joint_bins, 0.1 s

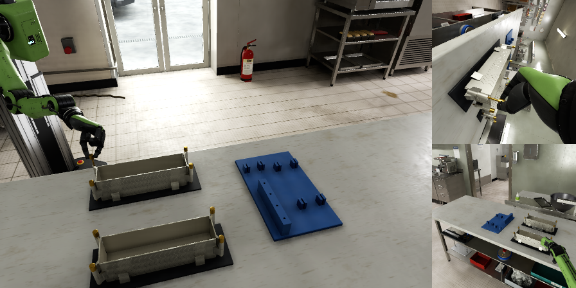R joints 43 23 65 -41 -56, 746 -460 124, 42 -80 -43, 89 46 1, 2, tips 16 34 125, 16 58 126, 7 44 68, -10 42 61. Torso joints 724. Base. Camera 1358 -1029 712, -26 76 -60, 95 32 0

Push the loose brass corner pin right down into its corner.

128 128 125 131 128 0 128 128 128 128 128 128 128 128 128 128 128 128 128 128 128 128
